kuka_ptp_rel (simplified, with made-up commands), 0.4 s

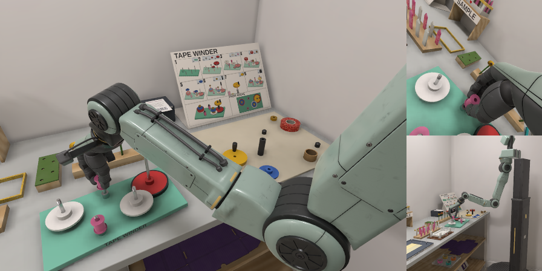R joints -50 12 101 -9 -76 13, 461 428 76, 0 0 -100, 81 58 0, 12, tips 20 40 148, 30 71 150, 9 71 150, -13 51 68. Torso joints 737. Base. Camera -12 271 483, 82 -18 -54, -21 -98 0

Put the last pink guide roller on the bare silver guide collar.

PTP_REL {A1 -0.03, A2 -0.78, A3 -2.47, A4 -0.16, A5 3.22, A6 0.55}
GRIP(14.2)
SET_thumb({thumb_x -0.2, thumb_y -10.4, thumb_z 2.5})
SET_index({index_x 1.0, index_y 5.7, index_z 1.4})
SET_middle({middle_x 0.5, middle_y 6.6, middle_z 1.9})
